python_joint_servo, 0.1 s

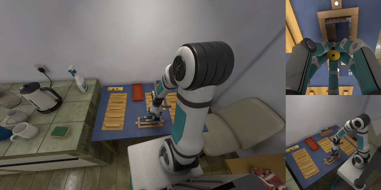R joints 4 13 141 -1 25 -115, 387 -26 102, 0 0 -100, -35 94 0, 21, tips 0 -19 147, 17 -6 146, 11 15 147, -10 15 147, -17 -5 147. Torso joints 702. Base. Camera 16 168 844, 62 -16 -77, -24 -97 0
arm.servo_j([0.078, 0.234, 2.469, -0.010, 0.438, -2.001])
arm.gripper.move(0.021)
arm.move_thumb(0.000, -0.019, 0.147)
arm.move_index(0.017, -0.006, 0.146)
arm.move_middle(0.011, 0.015, 0.147)
arm.move_ring(-0.010, 0.015, 0.147)
arm.move_little(-0.017, -0.005, 0.147)
torso.move(0.702)
base.move(0.000, 0.000, 0.000)

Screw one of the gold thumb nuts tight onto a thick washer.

arm.servo_j([0.080, 0.234, 2.468, -0.006, 0.440, -2.006])
arm.gripper.move(0.006)
arm.move_thumb(0.000, -0.015, 0.145)
arm.move_index(0.014, -0.005, 0.145)
arm.move_middle(0.008, 0.010, 0.144)
arm.move_ring(-0.007, 0.010, 0.144)
arm.move_little(-0.011, -0.003, 0.144)
